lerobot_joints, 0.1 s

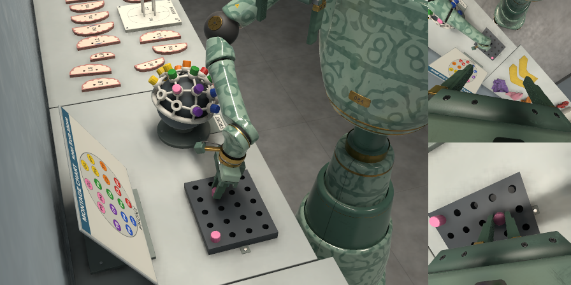R joints 51 30 -95 80 62 -76 -52, 431 -211 851, 20 -17 -97, -64 -77 0, 23. L joints 130 -6 -102 63 -88 116 -152, 405 -74 1413, 0 0 -100, 0 100 0, 110. Torso joints 509. Base. Camera 1180 427 1959, -55 -48 -69, -67 74 2
{"right_j1.pos": 51.2, "right_j2.pos": 30.3, "right_j3.pos": -94.8, "right_j4.pos": 79.5, "right_j5.pos": 61.9, "right_j6.pos": -76.2, "right_j7.pos": -51.5, "right_grip.pos": 21, "left_j1.pos": 130.3, "left_j2.pos": -6.0, "left_j3.pos": -101.6, "left_j4.pos": 63.3, "left_j5.pos": -87.7, "left_j6.pos": 116.3, "left_j7.pos": -151.8, "left_grip.pos": 100, "t1.pos": 509.5, "forward.pos": 0.0, "left.pos": 0.0, "turn_left.pos": 0.0}

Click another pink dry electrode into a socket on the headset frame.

{"right_j1.pos": 55.2, "right_j2.pos": 32.9, "right_j3.pos": -95.3, "right_j4.pos": 86.0, "right_j5.pos": 67.6, "right_j6.pos": -82.6, "right_j7.pos": -48.9, "right_grip.pos": 11, "left_j1.pos": 130.3, "left_j2.pos": -6.0, "left_j3.pos": -101.7, "left_j4.pos": 63.2, "left_j5.pos": -87.6, "left_j6.pos": 116.4, "left_j7.pos": -151.9, "left_grip.pos": 100, "t1.pos": 508.9, "forward.pos": 0.0, "left.pos": 0.0, "turn_left.pos": 0.0}
